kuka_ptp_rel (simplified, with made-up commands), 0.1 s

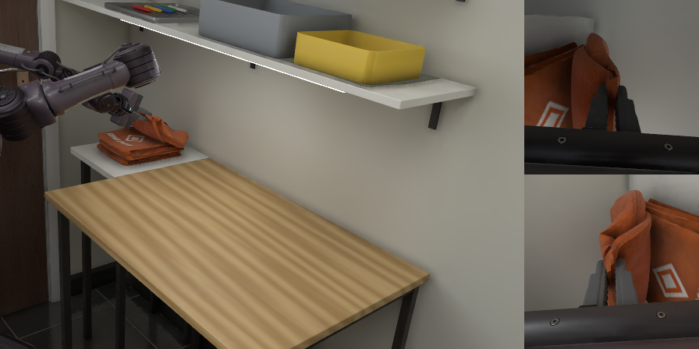R joints -58 138 54 114 -52 -47 78, 636 -204 158, 89 -15 -42, -40 17 -90, 8. L joints 101 21 -105 88 -28 -31 32, 701 -55 159, 83 -37 -43, 39 -17 90, 8. Torso joints 596. Base. Camera -885 -1226 722, 86 34 -37, 40 -91 10

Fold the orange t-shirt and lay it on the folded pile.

R: PTP_REL {A1 -0.29, A2 0.14, A3 0.16, A4 0.47, A5 -0.90, A6 0.15, A7 1.08}
R: GRIP(5.1)
L: PTP_REL {A1 -0.19, A2 0.51, A3 -0.07, A4 1.00, A5 -0.50, A6 -0.23, A7 0.28}
L: GRIP(7.6)
